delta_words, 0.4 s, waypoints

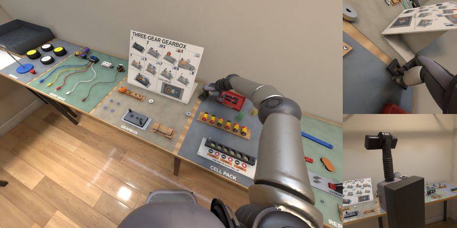R 207 601 530, 6 100 8, -77 0 64, 0, tips 13 31 105, 14 45 106, 5 38 53, -8 35 48. Base. Head 0 56. Camera 618, 0 83 56, 100 0 0

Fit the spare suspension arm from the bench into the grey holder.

R left 1 up 19t502511496i502489496m500500500r500501499 B500500500 E500499
